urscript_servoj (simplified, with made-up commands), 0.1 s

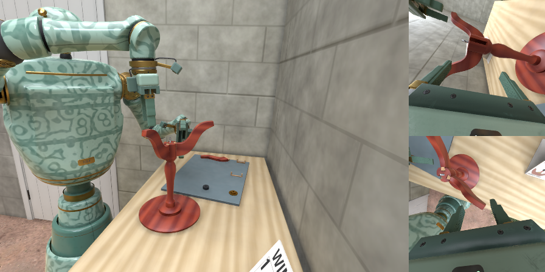R joints 116 -3 -93 62 148 -112 33, 494 67 385, 1 7 -100, 93 -36 -1, 59. L joints -18 28 24 132 106 -55 -121, 404 268 254, 76 -64 -13, -13 5 -99, 110. Torso joints 366. Base. Camera 993 -248 505, -65 71 -27, 73 69 4
right: servoj([2.0291, -0.0556, -1.6274, 1.0753, 2.5835, -1.9622, 0.5801])
right: rq_move(119)
left: servoj([-0.3140, 0.4862, 0.4147, 2.3065, 1.8466, -0.9670, -2.1099])
left: rq_move(0)
set_torso([0.366])
set_base([0.000, 0.000, 0.0000])

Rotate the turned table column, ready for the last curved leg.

right: servoj([2.0176, -0.0278, -1.5842, 1.1643, 2.4697, -1.8481, 0.5583])
left: servoj([-0.4466, 0.4866, 0.5951, 2.2575, 2.0194, -1.0017, -2.1716])
set_base([0.000, 0.000, 0.0001])
